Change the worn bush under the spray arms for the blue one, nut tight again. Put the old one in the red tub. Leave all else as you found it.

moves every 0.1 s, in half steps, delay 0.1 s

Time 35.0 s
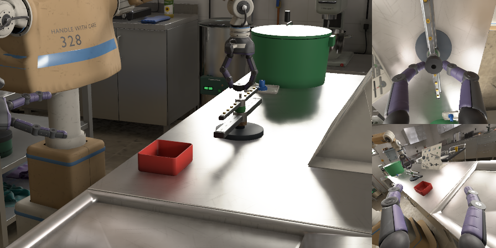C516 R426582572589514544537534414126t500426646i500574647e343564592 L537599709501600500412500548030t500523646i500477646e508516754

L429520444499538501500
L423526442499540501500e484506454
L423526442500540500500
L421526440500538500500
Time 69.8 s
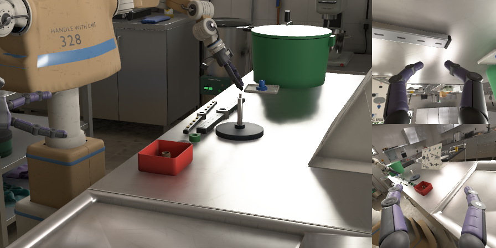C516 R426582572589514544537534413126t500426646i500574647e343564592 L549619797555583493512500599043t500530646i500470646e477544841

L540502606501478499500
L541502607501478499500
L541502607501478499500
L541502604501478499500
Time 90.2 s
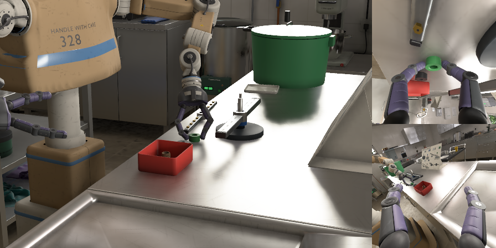C516 R426582572589514544537534414126t500426646i500574647e343564592 L505634695505586449600500509032t500523647i500475647e515552781

Lt500493497i500510497
Lt500487495i500519493
L500498503t500486494i500522492
Lt500492497i500514496
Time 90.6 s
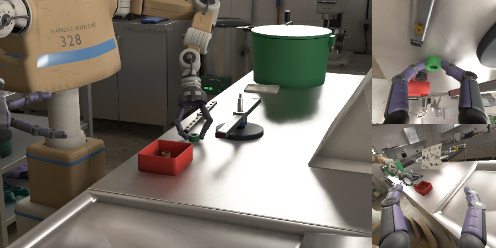C516 R426582572589514544537534414126t500426646i500574647e343564592 L505634695505586449600500510028t500521646i500476646e515552781

L500484503t500494498i500511497
L500464503500498500500
L501438504500494500500
L506416506500490500500
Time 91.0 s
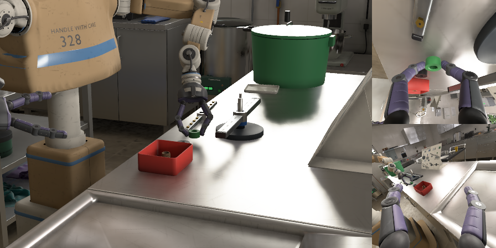C516 R426582572589514544537534414126t500426646i500574647e343564592 L505630695506586449599500510029t500521646i500476646e515550781

L519408512500486500500t500493498i500512497
L537416522500484500500t500491497i500515495e497440520
L556424532500484500500t500489497i500517495
L568434539500486500500t500488496i500519494
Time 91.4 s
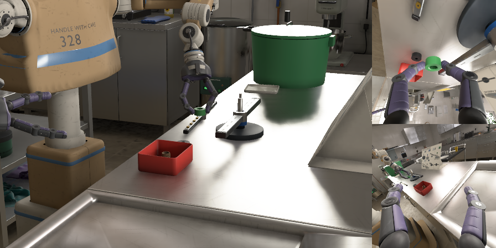C516 R426582572589514544537534414126t500426646i500574647e343564592 L512611699512586450598499522028t500521646i500476646e515537786

L576440543500488500500t500490497i500517495
L578446543500490500500t500491497i500514496
L578454543501490501500t500494498i500510497
L580460544500488500500
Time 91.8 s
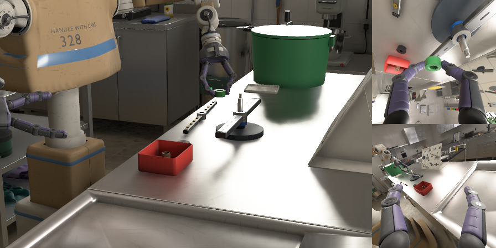C516 R426582572589514544537534414126t500426646i500574647e343564592 L529600707515586451596500529028t500521646i500476646e513532796

L570480540500486500500
L553506532500484500500
L531518519501486499500
L513512510
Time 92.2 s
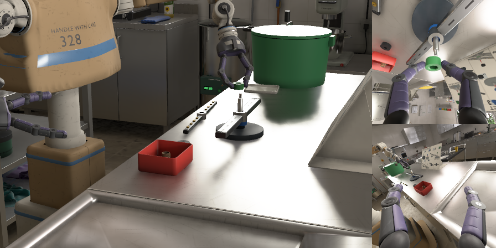C516 R426582572589514544537534413126t500426646i500574647e343564592 L540600713519586453592500538029t500522646i500476646e512532799

hold
hold
hold
hold
